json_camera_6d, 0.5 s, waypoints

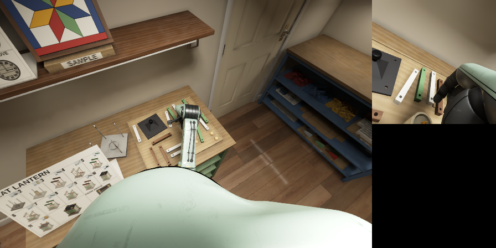R -29 -17 932, 0 56 83, -24 -81 54, 44, tips 20 13 149, 20 100 150, 8 52 90, -13 48 80. Base. Camera 898, 0 -55 -83
{"arm": {"position": [-0.029, -0.017, 0.932], "rotation": [-0.970, 0.198, -0.138, -0.241, -0.808, 0.538], "gripper": 0.044, "thumb": [0.020, 0.013, 0.149], "index": [0.020, 0.100, 0.150], "middle": [0.008, 0.052, 0.090], "ring": [-0.013, 0.048, 0.080]}, "base": [0.000, 0.000, 0.000]}

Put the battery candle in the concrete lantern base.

{"arm": {"position": [-0.024, -0.010, 0.946], "rotation": [-0.975, 0.187, -0.120, -0.222, -0.812, 0.539], "gripper": 0.045, "thumb": [0.020, 0.013, 0.149], "index": [0.020, 0.100, 0.150], "middle": [0.008, 0.052, 0.089], "ring": [-0.013, 0.048, 0.080]}, "base": [0.000, 0.000, 0.000]}
